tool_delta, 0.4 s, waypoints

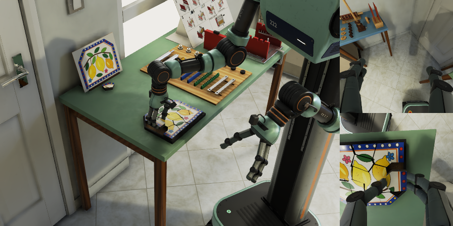R -27 1072 1280, 0 100 0, -61 0 -79, 38, tips 0 -27 145, 12 28 147, -12 28 147. L 207 832 826, -63 70 -34, -41 8 91, 126, tips 0 75 145, 12 -74 147, -12 -74 147. Base. Camera 1130, 1 63 78, 100 -2 0

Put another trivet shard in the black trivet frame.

R512504506500500501486t500511497i500492498m500491498 L500500500500500500500 B500500500
